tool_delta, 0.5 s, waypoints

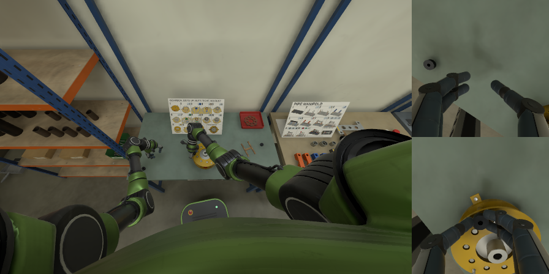R -86 924 394, 1 100 1, 31 -1 95, 16, tips 0 -19 144, 12 13 145, -12 15 146. L -352 909 383, 0 100 0, 79 0 61, 35, tips 0 26 145, 12 -25 147, -12 -26 147. Base. Head -11 60. Camera 1827, 0 87 50, 100 0 0

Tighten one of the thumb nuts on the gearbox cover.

R498500499502499625486t500532482i500476487m500473487 L500500500500500500499t500500500i500500500m500501499 B500500500
